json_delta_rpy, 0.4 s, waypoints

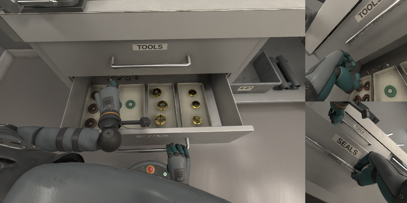R 240 -15 97, 72 26 -64, 60 22 77, 0, tips 16 40 123, 21 48 123, 7 45 123, -11 46 121, -27 56 109. L 355 232 201, 52 26 -81, -71 -40 -58, 10, tips 18 -29 106, 18 -65 108, 7 -43 74, -10 -40 66, -21 -39 59. Camera 114 18 685, 46 13 -88, 27 -96 0

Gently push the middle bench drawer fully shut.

{"right": {"position": {"x": -0.8, "y": 1.5, "z": 3.0}, "rotation": {"roll": 0.1, "pitch": -0.1, "yaw": -0.2}, "thumb": {"thumb_x": 7.0, "thumb_y": 37.3, "thumb_z": -20.3}, "index": {"index_x": -2.0, "index_y": -22.2, "index_z": -14.4}, "middle": {"middle_x": -1.9, "middle_y": -5.8, "middle_z": -4.3}, "ring": {"ring_x": 0.0, "ring_y": -3.0, "ring_z": -2.0}, "little": {"little_x": 1.0, "little_y": -1.6, "little_z": -0.4}}, "left": {"position": {"x": -5.8, "y": 2.9, "z": 29.5}, "rotation": {"roll": 7.2, "pitch": -10.6, "yaw": -10.5}, "grip": 0.10, "thumb": {"thumb_x": 0.0, "thumb_y": -0.7, "thumb_z": 0.2}, "index": {"index_x": -0.2, "index_y": 0.1, "index_z": -0.1}, "middle": {"middle_x": 0.0, "middle_y": -0.1, "middle_z": 0.2}, "ring": {"ring_x": 0.0, "ring_y": 0.0, "ring_z": 0.1}, "little": {"little_x": 0.4, "little_y": 0.7, "little_z": -0.5}}}
